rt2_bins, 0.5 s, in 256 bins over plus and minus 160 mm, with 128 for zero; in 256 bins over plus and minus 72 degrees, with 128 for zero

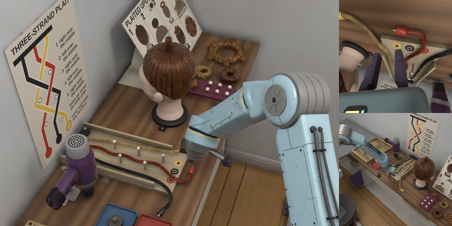R 454 -442 75, 25 -28 -93, -15 93 -33, 27. Camera 213 360 1056, 26 -67 -69, -94 -35 -1

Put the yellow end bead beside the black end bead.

0 116 79 121 124 157 179 161
